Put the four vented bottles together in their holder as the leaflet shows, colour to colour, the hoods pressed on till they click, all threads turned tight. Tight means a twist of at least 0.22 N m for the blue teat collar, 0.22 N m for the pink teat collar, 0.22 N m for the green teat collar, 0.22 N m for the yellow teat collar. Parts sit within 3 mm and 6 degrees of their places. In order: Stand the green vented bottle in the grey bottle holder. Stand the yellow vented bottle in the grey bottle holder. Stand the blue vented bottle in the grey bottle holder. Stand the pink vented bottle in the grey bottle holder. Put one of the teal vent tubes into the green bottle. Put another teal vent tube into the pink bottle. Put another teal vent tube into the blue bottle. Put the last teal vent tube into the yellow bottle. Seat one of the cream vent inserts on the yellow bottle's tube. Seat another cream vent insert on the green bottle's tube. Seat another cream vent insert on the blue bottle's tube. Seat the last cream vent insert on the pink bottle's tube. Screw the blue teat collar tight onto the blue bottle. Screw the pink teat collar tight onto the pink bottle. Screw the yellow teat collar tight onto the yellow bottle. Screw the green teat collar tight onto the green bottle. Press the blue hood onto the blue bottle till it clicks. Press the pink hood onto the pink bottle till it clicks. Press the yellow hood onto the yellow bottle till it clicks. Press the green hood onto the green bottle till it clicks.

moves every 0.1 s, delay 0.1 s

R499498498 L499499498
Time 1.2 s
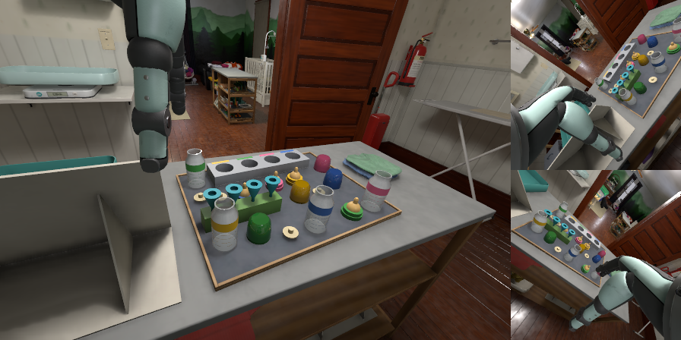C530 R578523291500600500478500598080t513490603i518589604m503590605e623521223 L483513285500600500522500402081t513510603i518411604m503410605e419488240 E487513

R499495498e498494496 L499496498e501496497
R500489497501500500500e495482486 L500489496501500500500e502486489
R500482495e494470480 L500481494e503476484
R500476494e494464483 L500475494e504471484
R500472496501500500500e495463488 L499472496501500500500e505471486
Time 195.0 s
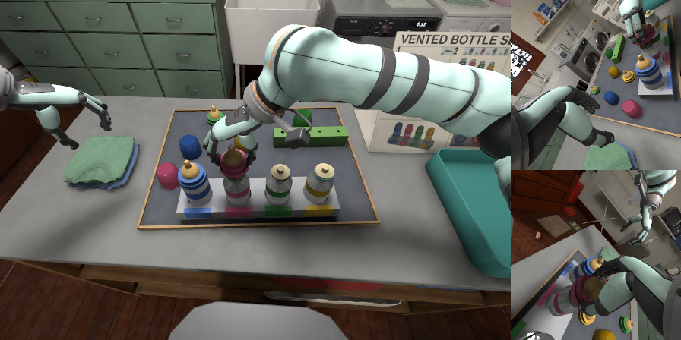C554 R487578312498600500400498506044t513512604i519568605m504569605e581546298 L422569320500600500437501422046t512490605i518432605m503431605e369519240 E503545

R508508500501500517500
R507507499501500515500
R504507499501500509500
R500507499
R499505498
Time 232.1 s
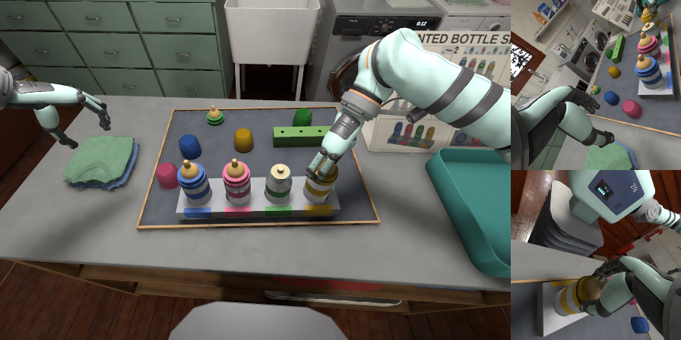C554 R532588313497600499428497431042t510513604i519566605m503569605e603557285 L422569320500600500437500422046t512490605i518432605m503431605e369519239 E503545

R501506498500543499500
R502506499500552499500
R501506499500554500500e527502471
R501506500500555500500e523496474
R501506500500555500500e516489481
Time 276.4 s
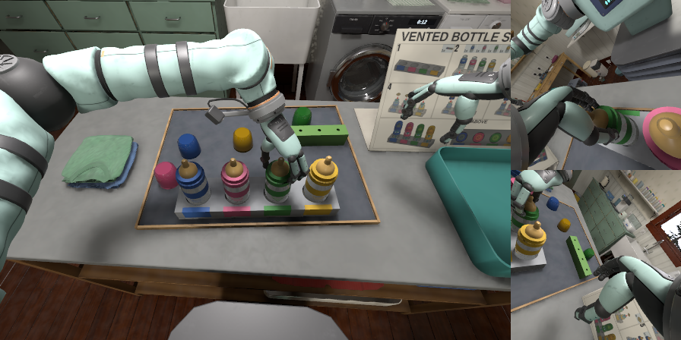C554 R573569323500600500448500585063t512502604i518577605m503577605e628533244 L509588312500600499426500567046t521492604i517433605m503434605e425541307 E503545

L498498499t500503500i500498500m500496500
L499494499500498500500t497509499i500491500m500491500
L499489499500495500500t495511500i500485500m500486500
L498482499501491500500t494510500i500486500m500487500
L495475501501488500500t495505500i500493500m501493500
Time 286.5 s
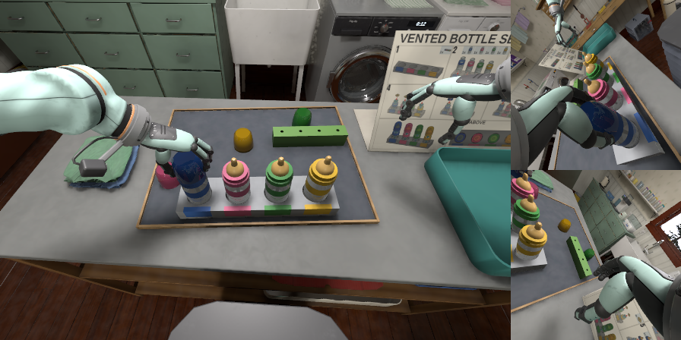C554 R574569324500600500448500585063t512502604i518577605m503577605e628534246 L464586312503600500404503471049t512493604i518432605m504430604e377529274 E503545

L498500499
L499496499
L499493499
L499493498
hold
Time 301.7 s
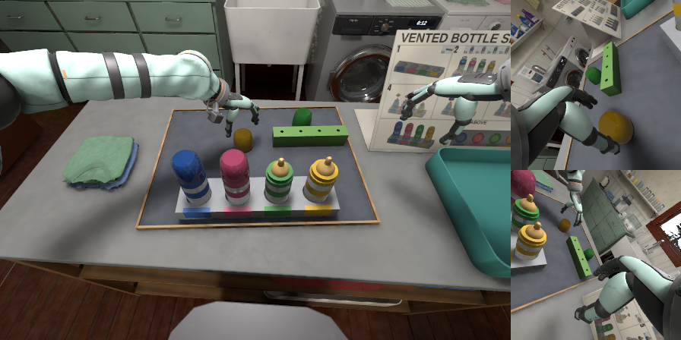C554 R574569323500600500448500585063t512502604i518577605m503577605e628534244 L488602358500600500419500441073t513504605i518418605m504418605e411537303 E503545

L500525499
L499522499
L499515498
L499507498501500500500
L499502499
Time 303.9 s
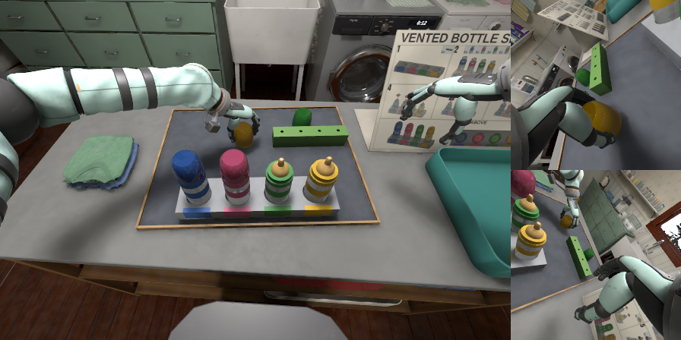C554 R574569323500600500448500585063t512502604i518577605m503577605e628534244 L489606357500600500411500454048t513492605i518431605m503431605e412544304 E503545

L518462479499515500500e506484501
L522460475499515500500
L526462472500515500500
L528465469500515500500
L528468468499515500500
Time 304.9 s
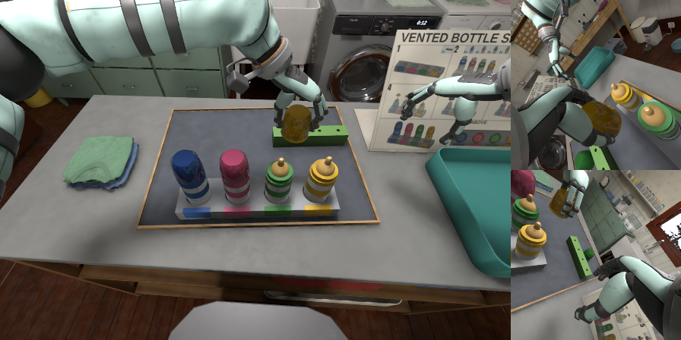C554 R574569323500600500448500585063t512502604i518577605m503577605e628534244 L518571326500600501401500511048t513492605i518431605m503431605e425528306 E503545

L527489469500515500500
L522497474500515499500
L514504483499513499500
L506507491500509500500
L501505496500505499500
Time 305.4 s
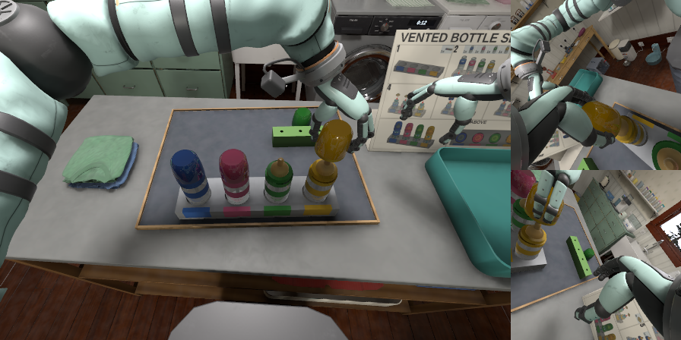C554 R573569323500600500448500585063t512502604i518577605m503577605e628534244 L531569313500600500407500537048t513492605i518431605m503431605e438528307 E503545

hold
hold
hold
L498507500500500498500
L497515501499499494500
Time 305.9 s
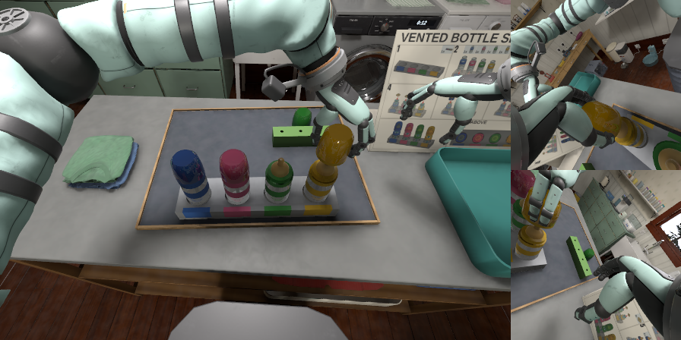C554 R573569323500600500448500585063t512502604i518577605m503577605e628534244 L531570313501600500408501540048t513492605i518431605m503431605e439530307 E503545

L495517502497499491500
L493516502496500490500
L494514501496500491500
L496510499497500492500
L498507499
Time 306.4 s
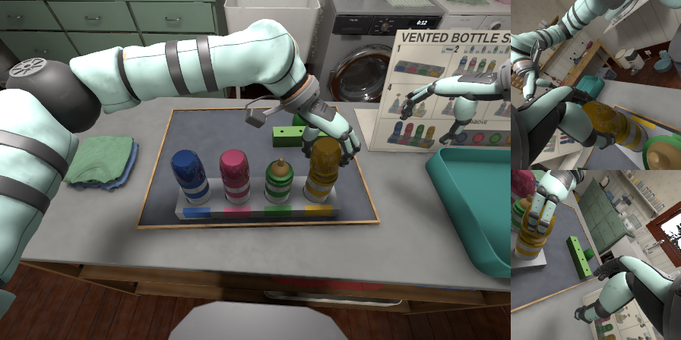C554 R573569323500600500448500585063t512502604i518577605m503577605e628534244 L529580314517598494409518538050t513493604i518431605m503431605e432543308 E503545

L500504499
L502502498
L503500497
L502500497501500502500e505495500
L501501498502500504500e506491500
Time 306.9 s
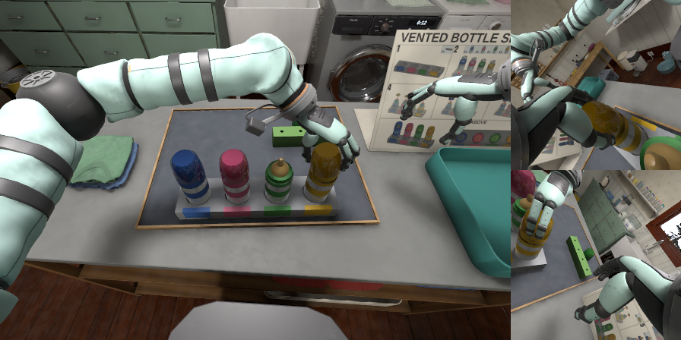C554 R573569323500600500448500585063t512502604i518577605m503577605e628534244 L530582313519598494410520538050t512494604i518431605m503431605e432546308 E503545

L501502498503500508500
L502502497504500511500
L501503498505500510500
L500504499504500508500
L499502499t502482499i498511499m501506499
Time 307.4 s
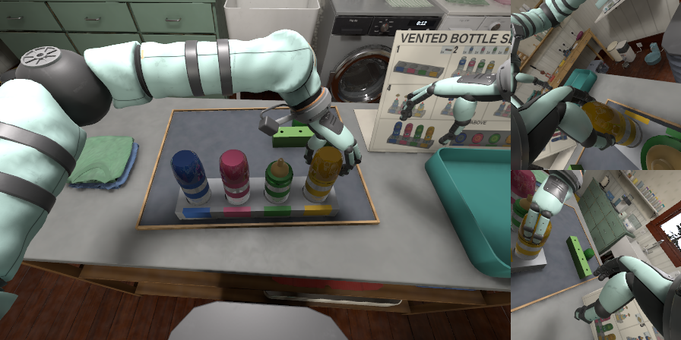C554 R573569323500600500448500585063t512502604i518577605m503577605e628534244 L531585313503600500408502539051t512494604i518431605m503431605e438539309 E503545

hold
hold
hold
L499503499t502476497i499514499m501508499
L498505499t503463491i500523496m501513497
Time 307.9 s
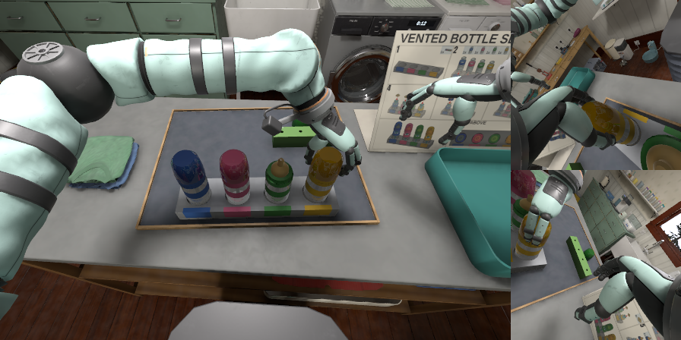C554 R573569323500600500448500585063t512502604i518577605m503577605e628534244 L531585313501600501408500539051t513494605i517430605m504431605e439538309 E503545

L498507499t504455486i500528493m501515496
L498509499
L498510499i499529492m500516496
L499510499i499529493
hold
hold
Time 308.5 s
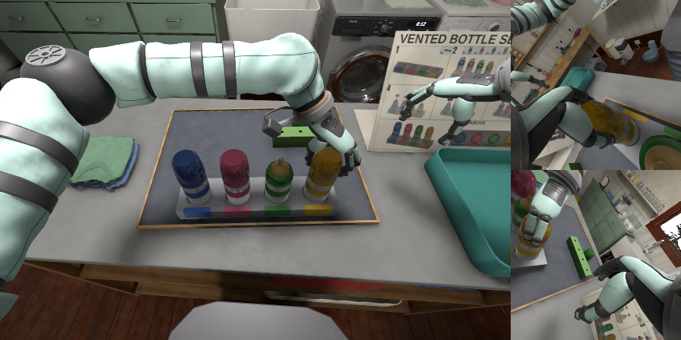C554 R574569324500600500448500585063t512502604i518577605m503577605e628534245 L532586314501600501408501539049t513493604i517431605m503431604e440539309 E503545

L498505500
L498500500
L498496500
L498493499
L498493498
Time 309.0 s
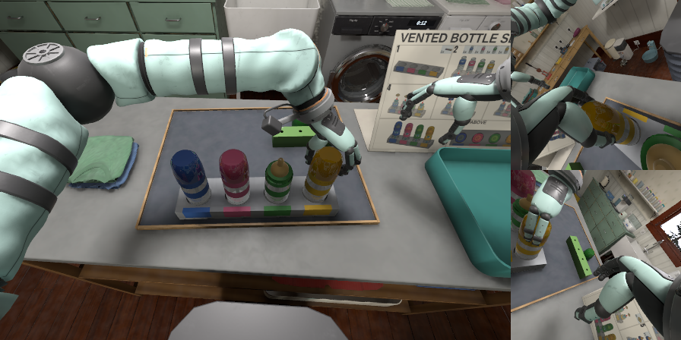C554 R573569323500600500448500585063t512502604i518577605m503577605e628534244 L531585313501600501408500539049t513493605i517431605m503431605e439538308 E503545

hold
hold
hold
hold
R494502506500497500500t501498500i500502500m500501500 L499502499t502465492i500522496m501512498
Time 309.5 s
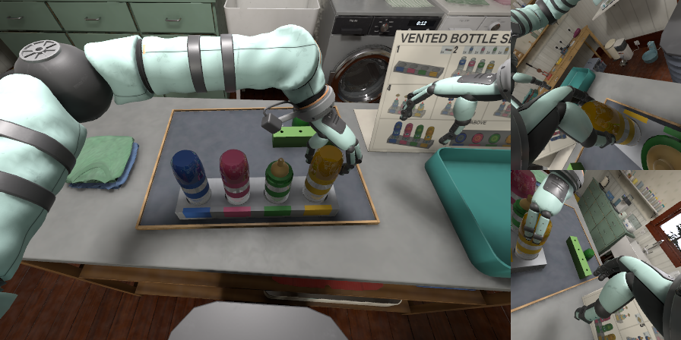C554 R573569323500600500448500585063t512502604i518577605m503577605e628534244 L531584313501600501408500539049t513493605i517431605m503431605e439538309 E503545

R487505514500494500500t501495500i500506500m500505500 L499505499t500488499i500508499m500504499
R482508522500494500500 Lt500501500i500499500m500499500
R479511528500494500500 Lt500501500m500499500
R476514532501494500500i500501500 Lt500501500i500498500m500498500
R473516534501494500500 Lt500501500i500498500m500498500
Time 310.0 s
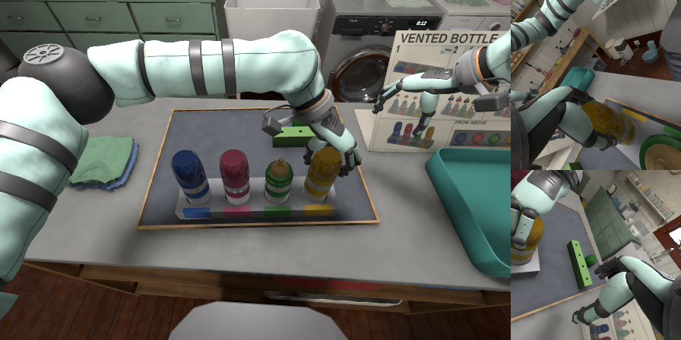C554 R565574335500600500439500579073t513497604i518582605m503582605e625542257 L531585313501600501408500539054t513496604i517429605m503430605e439539309 E503545

R472516535501493500500 L499494498500497500500t500505499i500494500m500494500
R472517536501493500500 L499488498500494500500t500510499i500489500m500489500
R472517535501494499500 L496480499500491500500t500509500i500489500m500489500
R472517535501494499500 L492472499500488500500t500505500i500494500m501493500e490474496
R472518535501494500500 L483468500500486500500t500500501i500499500m501498500
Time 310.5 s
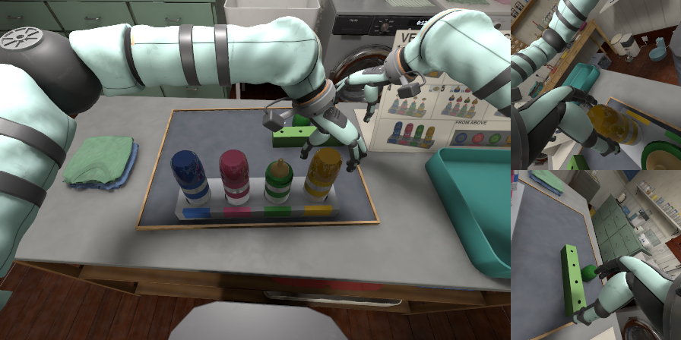C554 R550584355500600499429501571073t513497604i518582605m503582605e610553278 L530579313500600501404500529075t513505604i517417605m503418605e437534308 E503545

R473518534502494500500 L472467501500486500500
R473518534502494500500 L461471501500486500500
R474520534502494500500 L454476501500486500500t500499500
R478518529502494500500 L450482502499487500500
R483516522501494500500 L448486502499487500500
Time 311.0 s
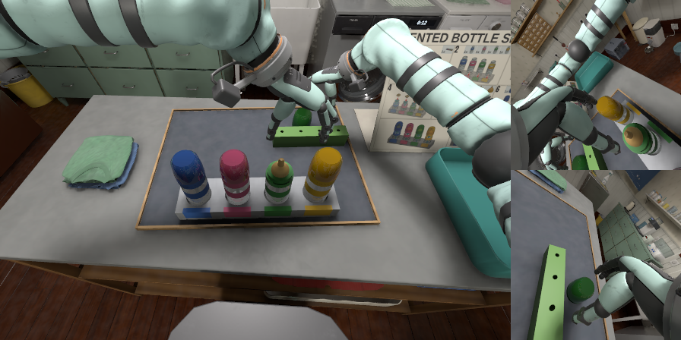C554 R536595374500600499421500561073t513497604i518582605m503582605e587559294 L512564314501600502400501502074t513504605i517418605m504418605e419519301 E503545

R489513514501495499500 L447490502499486501500e454492474
R494509506502497499500 L447493502499486501500e458493471
R498504502 L448495502500486501500
R501500499501500500500 L448496502500487501500
R501498498 L448499503499487501500
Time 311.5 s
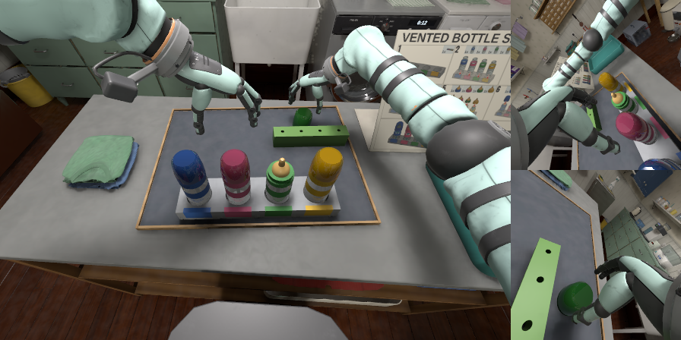C554 R532601380500600500417500555073t513497604i518582605m503582605e572559299 L483560316501600501403501475074t513504605i517418605m504418605e394515286 E503545

L448501503499486501500
L447502503499486501500
L447503503500486501500
L447503503500486501500
L447505502499487501500
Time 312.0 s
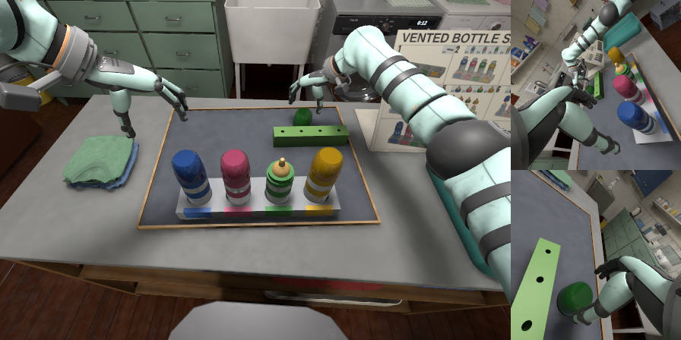C554 R532601380500600500417500556073t513497604i518582605m503582605e573559299 L453561318501600501413501450074t513504605i517418605m504418605e376519264 E503545

L448507502499487501500
L450508503500486501500
L457508502500486501500
L466508501500486501500
L477508501500488501500
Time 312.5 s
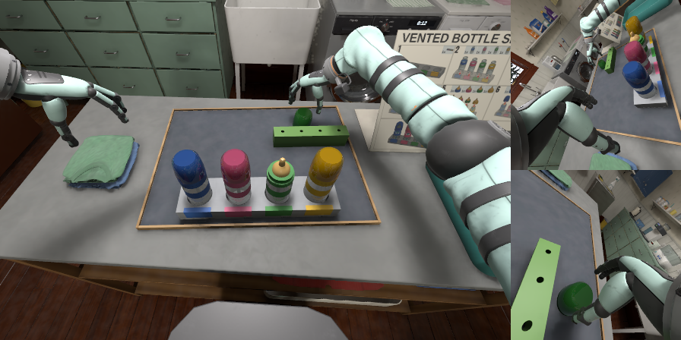C554 R532601380500600500417500556073t513497604i518582605m503582605e573559299 L427566319501600500430501429074t513504605i517418605m504418605e369522244 E503545

L487506500500492501500
L495503499500496501500
hold
L501498499
hold
hold
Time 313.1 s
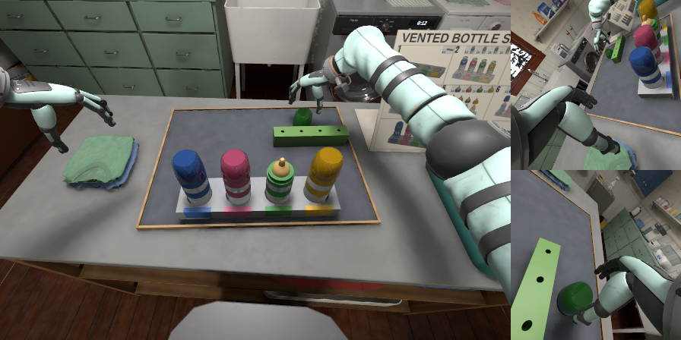C554 R532601380500600500417500556073t513497604i518582605m503582605e572559299 L421569320500600500437500422074t513504605i517418605m504418605e368522239 E503545

hold
R502498498 L502498499
R503498498 L503498499
hold
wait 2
R501510498
